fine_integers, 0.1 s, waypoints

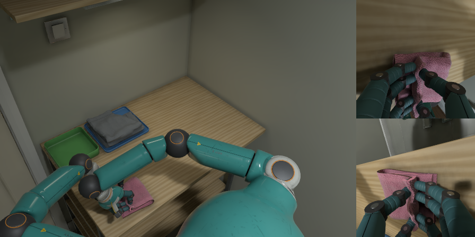R 422 113 836, 1 -46 -89, 9 89 -45, 3, tips 0 -15 146, 12 6 145, -12 6 147. L 499 105 836, -7 -44 -90, -4 -90 44, 2, tips 0 13 146, 12 -7 146, -12 -6 147. Base. Camera -142 356 1820, 57 -47 -67, -61 -79 4
42195,11287,83627,1359,30196,-7270,327,0,-1455,14578,1151,576,14544,-1152,588,14674,49939,10526,83584,26817,-805,-862,250,0,1296,14558,1151,-749,14575,-1151,-579,14652,0,0,0

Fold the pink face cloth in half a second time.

42166,11375,83431,1365,30137,-7386,0,0,-184,14009,1151,-136,14236,-1152,-423,14205,49969,10684,83355,26765,-767,-846,0,0,-111,13928,1151,213,14245,-1151,476,14148,-36,11,-2
